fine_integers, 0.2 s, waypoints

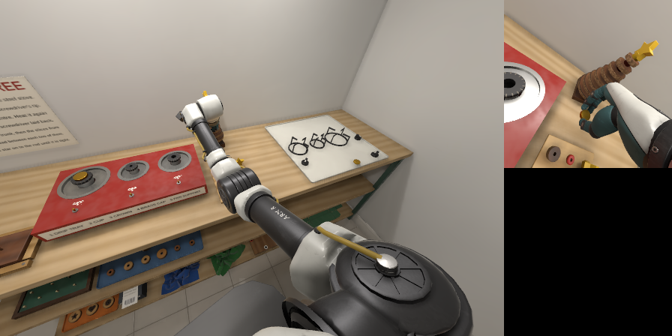R 724 -282 149, -1 0 -100, 96 -26 -1, 16, tips 15 31 124, 24 61 125, 7 62 125, -10 43 56, -22 42 51. Base. Head -36 41. Camera 94 -52 611, 56 -43 -70, -58 -81 4
72405,-28160,14851,-24944,-19041,74,1606,1536,3052,12398,2385,6099,12524,658,6219,12530,-984,4308,5566,-2182,4183,5092,0,0,0,-6198,7225

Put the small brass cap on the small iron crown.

72370,-28178,14859,-24945,-19039,54,108,1631,4146,12099,2287,5571,12358,630,5686,12296,-996,4336,5547,-2132,4141,5132,767,3113,1108,-6195,7226
